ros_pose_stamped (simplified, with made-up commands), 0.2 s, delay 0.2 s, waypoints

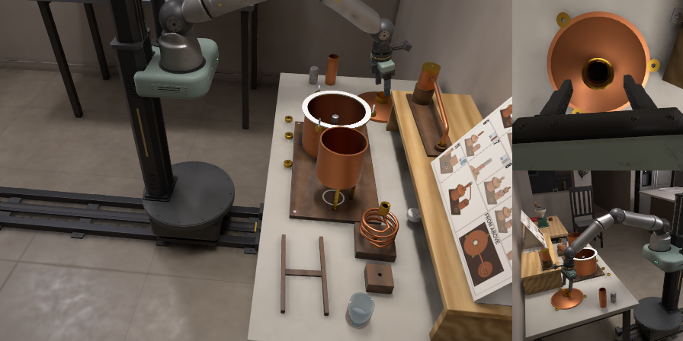R 766 71 790, 21 5 -98, 26 -97 0, 74. Base. Camera 431 -1342 1596, -7 74 -67, 99 10 1
pose: {position: {x: 0.7656, y: 0.0711, z: 0.7898}, orientation: {x: -0.985, y: -0.129, z: -0.111, w: 0.013}}
gripper: {position: 0.0735}
base: {forward: 0.0000, left: 0.0000, turn_left: 0.000}

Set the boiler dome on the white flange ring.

pose: {position: {x: 0.7705, y: 0.0716, z: 0.7695}, orientation: {x: -0.985, y: -0.129, z: -0.111, w: 0.013}}
